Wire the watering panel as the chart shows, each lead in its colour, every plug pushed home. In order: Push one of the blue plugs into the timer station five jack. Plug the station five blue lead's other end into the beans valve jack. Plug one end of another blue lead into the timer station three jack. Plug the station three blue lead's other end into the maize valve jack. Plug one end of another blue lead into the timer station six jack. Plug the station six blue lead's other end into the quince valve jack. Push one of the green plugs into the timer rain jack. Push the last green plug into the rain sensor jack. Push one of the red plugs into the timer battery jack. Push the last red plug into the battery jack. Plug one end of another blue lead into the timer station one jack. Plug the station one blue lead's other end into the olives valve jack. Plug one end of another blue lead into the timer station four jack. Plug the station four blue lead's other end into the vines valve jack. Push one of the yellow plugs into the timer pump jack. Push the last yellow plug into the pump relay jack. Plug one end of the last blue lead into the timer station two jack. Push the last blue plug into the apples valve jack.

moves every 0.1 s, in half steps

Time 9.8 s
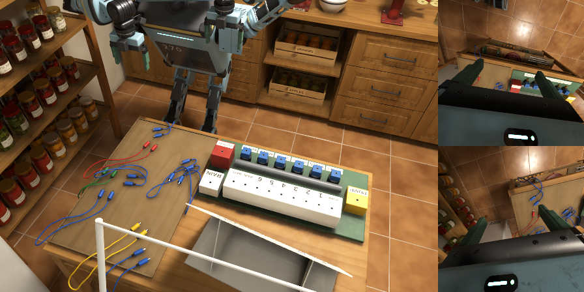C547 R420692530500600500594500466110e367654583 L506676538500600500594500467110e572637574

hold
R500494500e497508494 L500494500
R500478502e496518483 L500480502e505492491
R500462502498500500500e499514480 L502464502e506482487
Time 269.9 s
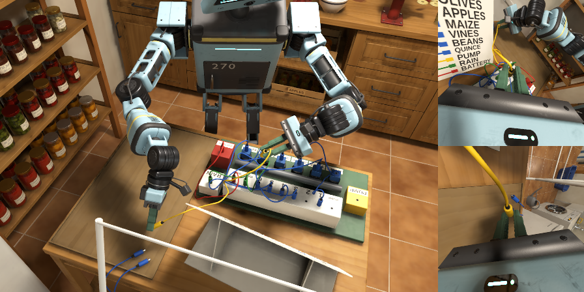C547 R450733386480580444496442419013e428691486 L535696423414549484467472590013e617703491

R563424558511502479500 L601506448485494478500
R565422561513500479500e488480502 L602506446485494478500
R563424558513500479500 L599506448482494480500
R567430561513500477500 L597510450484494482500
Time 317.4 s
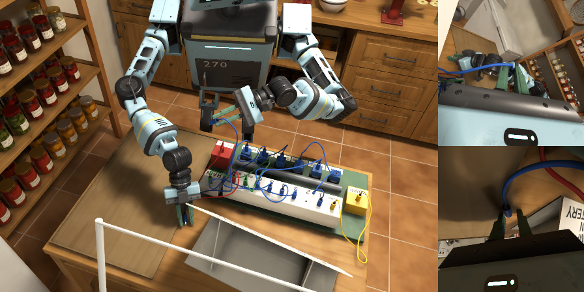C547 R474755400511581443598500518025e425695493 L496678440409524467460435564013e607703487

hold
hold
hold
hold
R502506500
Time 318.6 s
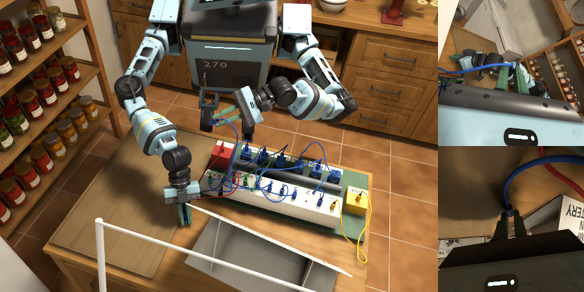C547 R473753400511582444598500518013e424694493 L497678440409524467460435564013e607704487

R500428502500502498500 L500500502498500500500
R505422507503506494500 L502500500
R506430515505512489500 L509504495499498496500
R509438521508520483500 L526510487497498492500
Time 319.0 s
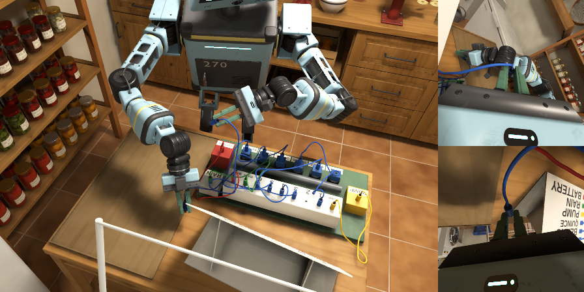C547 R474738401512582445599495514013e421686493 L497678439409525467459436565013e607703487

R513446526511524479500 L541516479494496485500
R517448528511526475500 L556520471491494479500
R517450528511526475500 L563524466489494476500
R516452530511526477500 L565526466489494474500
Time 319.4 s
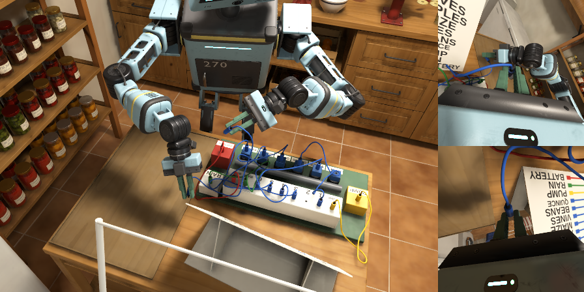C547 R477726407516584448597478493013e418682494 L508683434415535462448447567013e614700489

R515454528511526477500 L567524466489494474500
R515456528513528477500 L569522464489494474500
R515458528513528477500 L569524464489494474500e530478514
R516460530513526477500 L567524464489494476500e528480514
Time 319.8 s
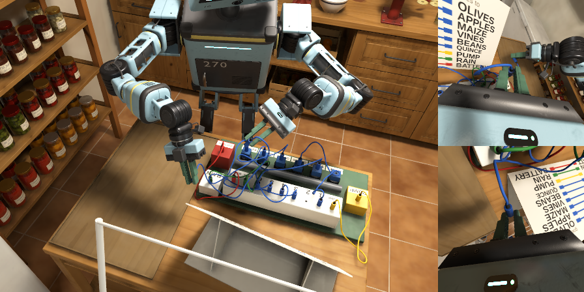C547 R480716414520586452589464471013e416678495 L523688426424547455436463568013e620696492

R515458528513526477500 L569524464489494476500
R515462528515526480500 L569526464489492474500
R515464528515526480500 L569522462489492474500
R516468530515528480500 L567522464489494474500
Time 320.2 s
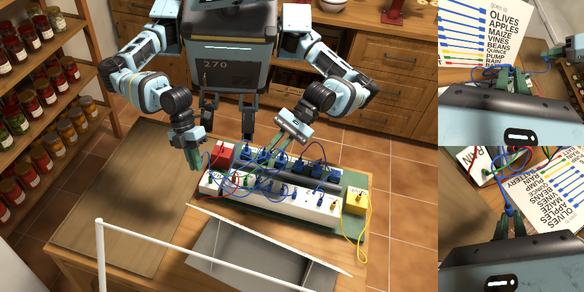C547 R484708420524587456574454451013e415676495 L538693418436556447428482567013e625693495

R514468530515528480500 L567524464489494476500
R514468530516526482500 L565526468491494479500
R515470528516528482500 L560530469494494483500
R517472528516528482500 L552536472495496489500
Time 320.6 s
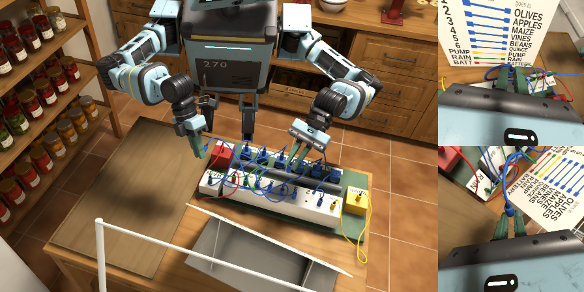C547 R487701426528588461554452431013e415674495 L552699411448561440424498564013e629693497

R515476528516528482500 L545542476
R515476528516528482500 L543544477
R514476530516528482500 L541544479
R514478530516526482500 L539546481
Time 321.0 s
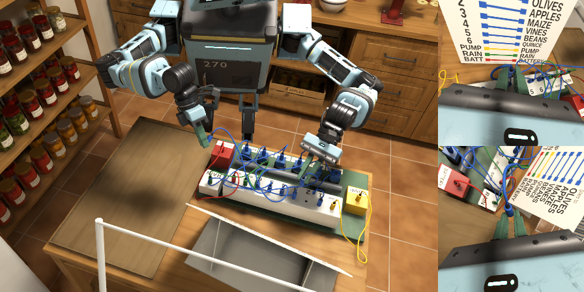C547 R490696433532588465531455416013e414672496 L562708406449562440423500564013e631696500

R515480528518526482500 L535548482
R515482528518528484500 L526552487
R517484528518528484500 L515554492
R516486530520528484500 L509546495
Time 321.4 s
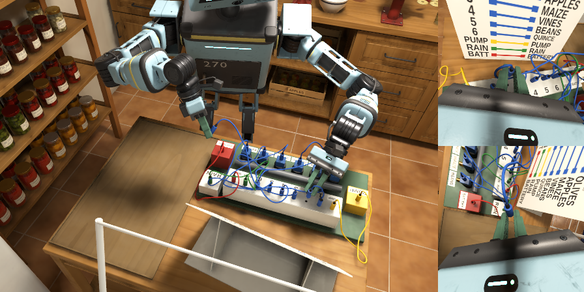C547 R493692439536588469508464407013e414671496 L567719403450562439423500564013e632700503

R514488530520528484500 L502532498
R514488530520528484500 L500516500
R514490530520528486500
R514492530520528486500
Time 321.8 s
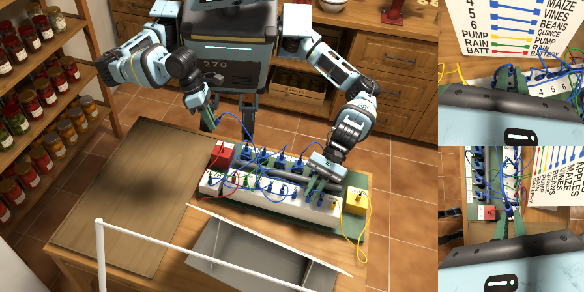C547 R496689444539588474487477403013e414671496 L568724403450562439423500564013e632701503

R517496528520526486500
R515500526520526486500e500498500
R517504524520524488500e500498500
R518514514513518492500 Le502494500
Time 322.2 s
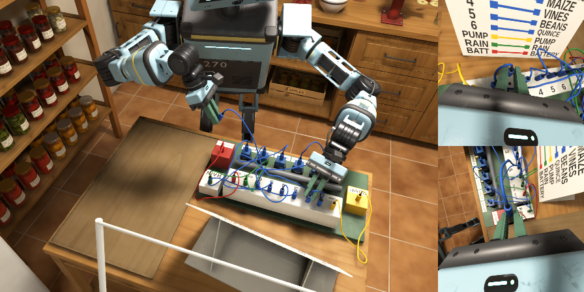C547 R500689451543588479464496407013e414671496 L568724403450562439423500564013e632701503

R520524505509510495500
R514520500
R508516499500502498500
hold
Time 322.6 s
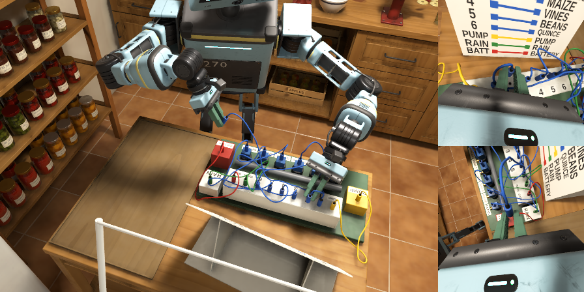C547 R503693452545587480459500409013e415673495 L568724403450562439423500564013e632701503

hold
hold
hold
L501504506
L502510512502500498500
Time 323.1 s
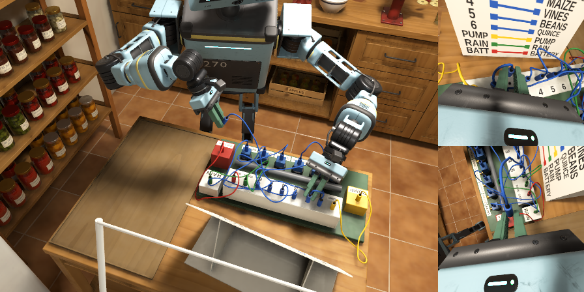C547 R503693452545587480459500409013e415673495 L568724404450562439423500564013e632701504

L504514519
L503516521502500498500
L502516514
L501514506
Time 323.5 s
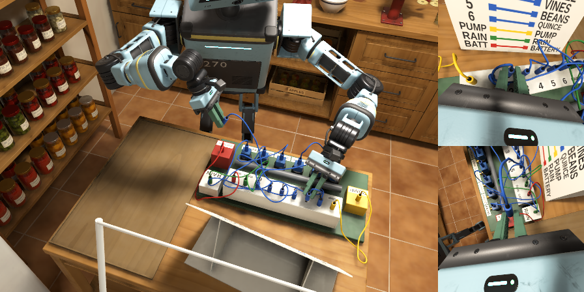C547 R503693452545587480459500409013e415673495 L568727407450563440423500564013e634701506

L500518502
L500520500
L500520500
L500518500
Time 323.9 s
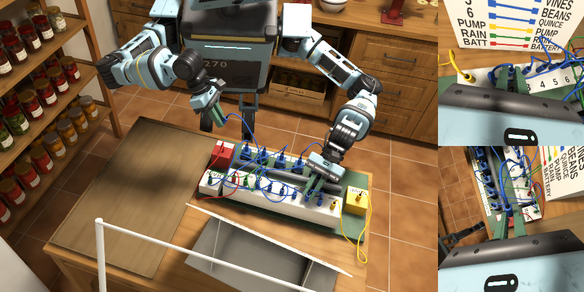C547 R503693452545587480459500409013e415673495 L568729407450562440423500564013e635702506

hold
hold
L500518500
L500520500
L500524500
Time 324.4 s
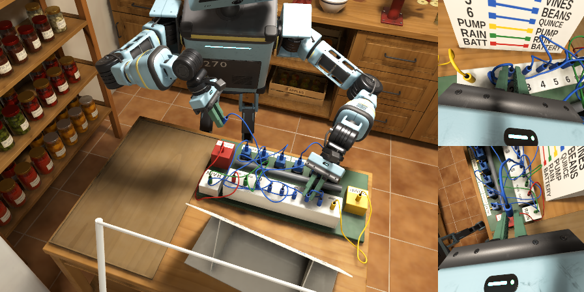C547 R503693452545587480459500409013e415673495 L568729408450562440423500564013e635702507

L500526498
hold
hold
L500518500
hold
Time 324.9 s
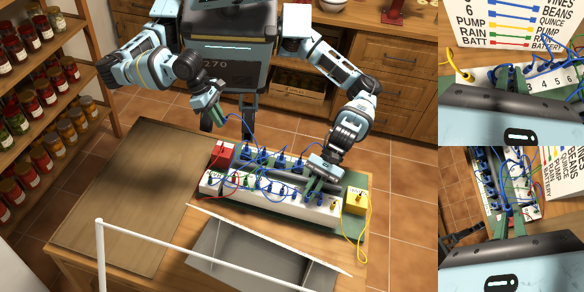C547 R503693452545587480459500409013e415673495 L568730408450562440423500564013e635703507

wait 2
L500512500
L500506500504500499510
L500504500
hold
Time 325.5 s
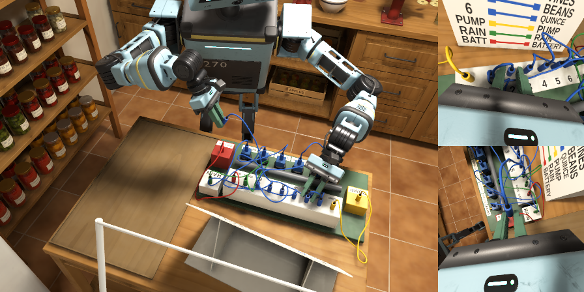C547 R503693451545587480459500409013e415673495 L568731407450563441423500564022e634703506

hold
L502498500
L505490507
L512478516
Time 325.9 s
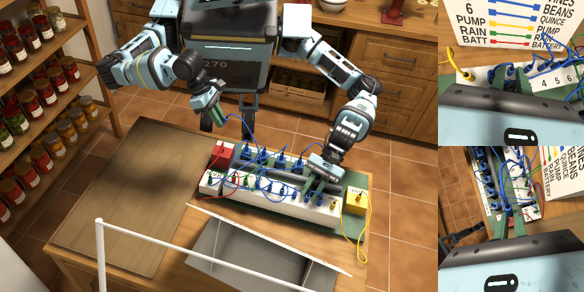C547 R503693451545587480459500409013e415673495 L569730408450563441423500564023e635702507

L519458527
L520436535
L508418535
L490408529500500500511
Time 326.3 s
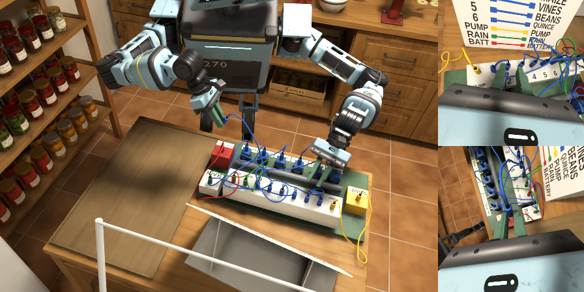C547 R503693452545587480459500409013e415673495 L572717415450563441423500564023e640697511

L477402525
L469402524500502500500
L454416532501506504500e492470481
L440436543503508510500
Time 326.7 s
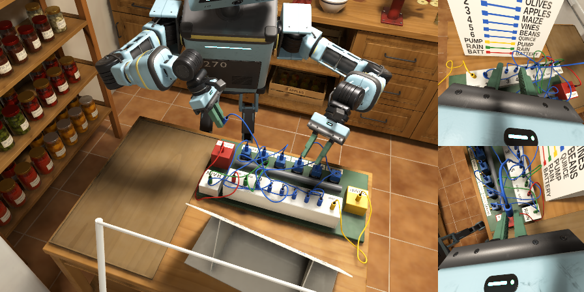C547 R503693452545587480459500409013e415673495 L565697421449563441424499565034e639690508

L425462553504514517500
L412478561505518521500
L407488565507518523500
L405488566507520523500
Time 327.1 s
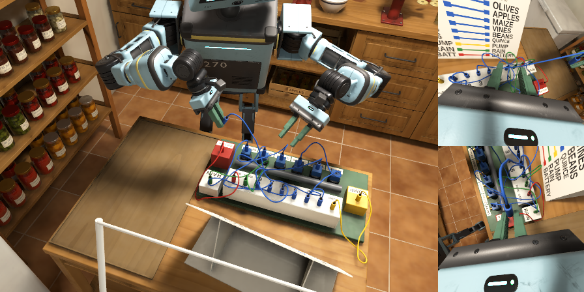C547 R503693452545587480459500409013e415673495 L547691433434556450433486573034e637691506

L405488568507520523500
L407488569507520523500
L409488567505520523500e476518481
L411488563505518523500
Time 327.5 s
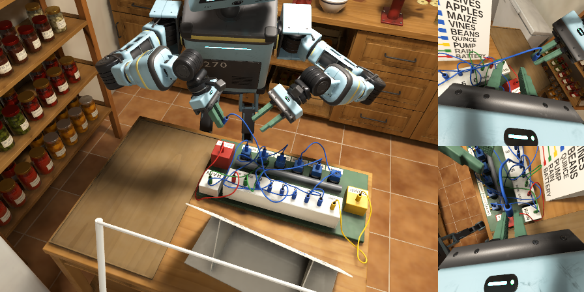C547 R503693452545587480459500409013e415674495 L527688448419546464448472581034e632696501

L431490550506514517500
L453492536504510513500
L477496519
L493500505500502502500
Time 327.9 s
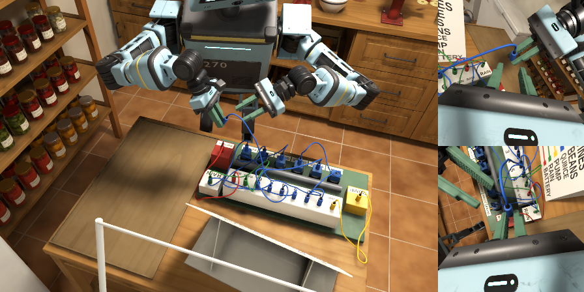C547 R503693452545587480459500409013e415674495 L516686456412539471457465583034e628699498

hold
hold
L491496495
L479492487
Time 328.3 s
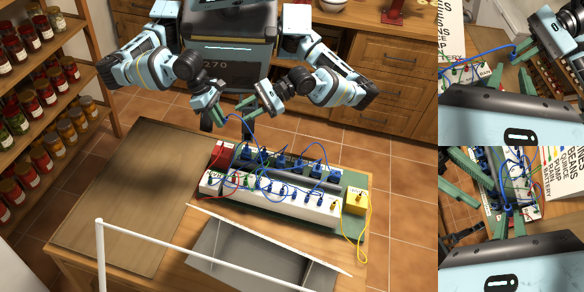C547 R503693452545587480459500409013e415674495 L515686456412538472457465583034e627699498

L464490479
L457492474
L460498479
L473504489
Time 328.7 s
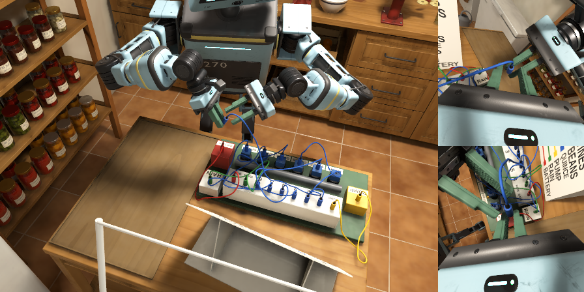C547 R503693451545587480459500409013e415673495 L507685451412539472458465583034e619698491

L486506496
L496504498
hold
hold
L498502500500500500466
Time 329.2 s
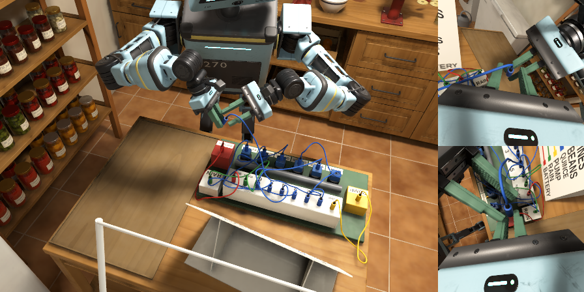C547 R503693451545587480459500409013e414674495 L505685450412538472458465583034e618699491

hold
hold
hold
R500500500500500500515
hold
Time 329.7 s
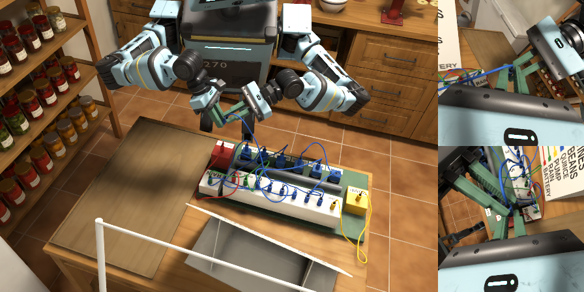C547 R503693452545587480459500409013e415674495 L505685450412538472458465583013e618699491

hold
hold
hold
hold
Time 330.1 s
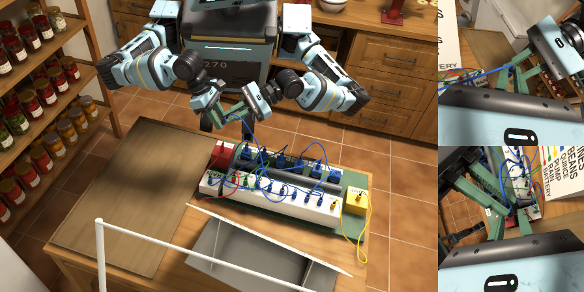C547 R503693451545587480459500409028e415674495 L505685450412538472458465583013e618699491

hold
hold
R490492503500500500517 L506492501
R477484507 L516486500
R454488510499496492500 L537482497496500498500
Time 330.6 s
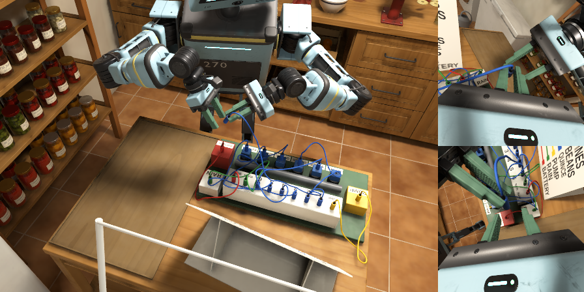C547 R500691452545587480459500409045e413673496 L507684450412539472458465584013e619698491

R436504508496492485500 L560486491495502493500
R421526502493490477500 L582500486496502487500
R416542497492488471500 L597516484494504485500
R414552495492488469500 L605524483492504483500e560488550
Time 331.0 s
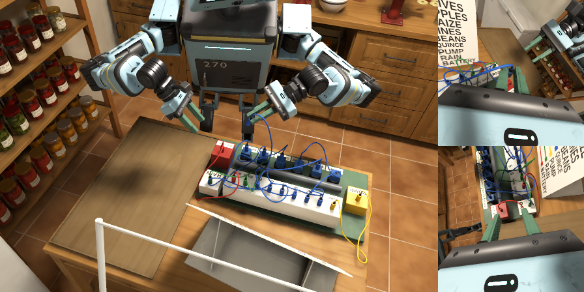C547 R483697453562576480467502406045e396684507 L526685447416545471456473586013e629696498

R414552495490488470500 L605524481492504483500e556486552
R412552495490488470500 L607526481492504483500
R414552495490488470500 L607528481492504483500
R424548494489488472500 L607528479490504483500
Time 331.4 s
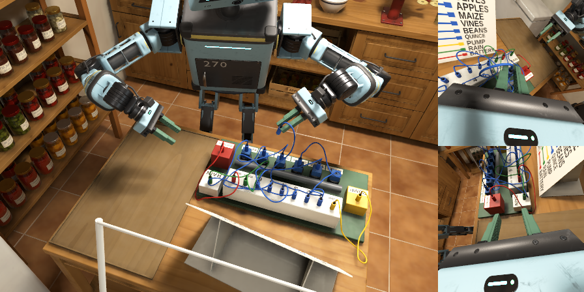C547 R464709452579558481476501403045e383697524 L549690443421554470456484588013e640693509

R438538496491490477500 L607524479490504483500
R462524497496494485500 L607526481492504483500
R484510500499498494500 L607526481492504483500
R496504499 L603534481492502485500
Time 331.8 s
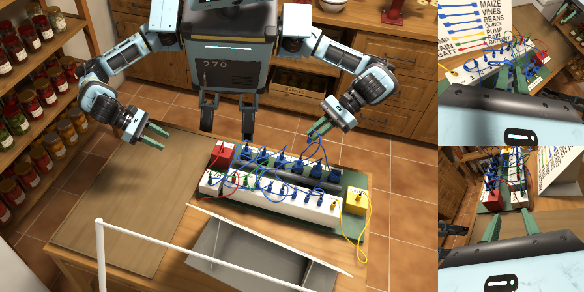C547 R457713451585550482479500402045e381703530 L573696439428561468457496590013e646691518

L597542482494502487500
R500500500 L587556485
L574568485498500498500
R500500500 L566576486
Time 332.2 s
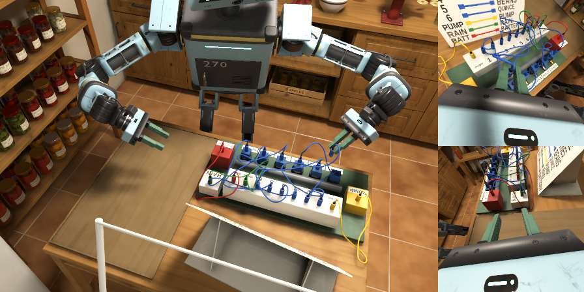C547 R457713451585550482479500402045e381703530 L591709436430564467458500591012e650691525

L558578489e508504517
L541576493
L525568495
L510550497
